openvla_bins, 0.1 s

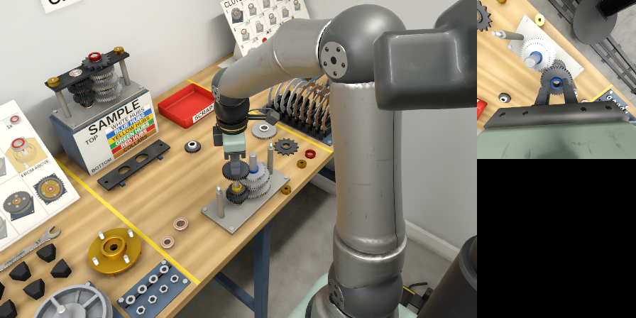R -8 14 939, 4 72 70, 6 70 -72, 24. Base. Camera 816, -3 -72 -70

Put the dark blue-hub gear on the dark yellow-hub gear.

128 130 130 128 128 128 30 128 128 128
